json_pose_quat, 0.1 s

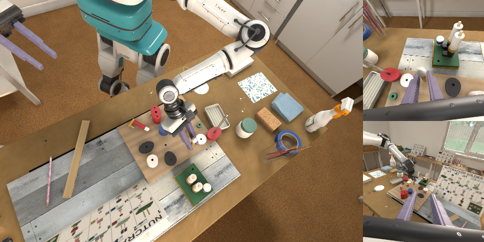R 427 44 337, 6 91 -40, 100 -6 0, 40. L 364 524 83, 15 55 -82, 97 -26 0, 22. Base. Camera 635 518 801, -43 -9 -90, -43 90 11
{"right": {"position": [0.427, 0.044, 0.337], "rotation": [0.376, -0.611, -0.572, -0.397], "gripper": 0.040}, "left": {"position": [0.364, 0.524, 0.083], "rotation": [0.182, -0.757, -0.580, -0.238], "gripper": 0.022}, "base": [0.000, 0.000, 0.000]}

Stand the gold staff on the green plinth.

{"right": {"position": [0.427, 0.044, 0.336]}, "left": {"rotation": [0.182, -0.756, -0.582, -0.238], "gripper": 0.000}}
